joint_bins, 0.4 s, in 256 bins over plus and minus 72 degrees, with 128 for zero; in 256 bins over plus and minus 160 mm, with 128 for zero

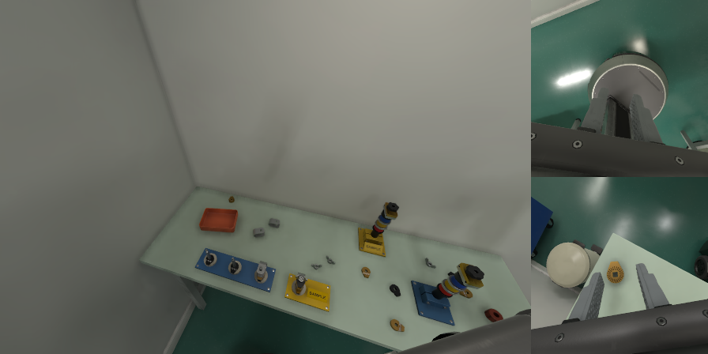R joints 55 95 -123 77 -47 5 64, 10 -771 65, -42 -9 -90, -21 98 1, 44. L joints -32 16 -17 135 21 -100 -147, 190 259 19, 0 0 -100, 50 -87 0, 30. Torso joints 825. Base. Camera 132 -19 747, 73 -15 -67, -21 -98 0

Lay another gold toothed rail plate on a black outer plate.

125 122 123 117 133 139 136 101 128 128 128 128 127 128 129 69 128 128 128 128
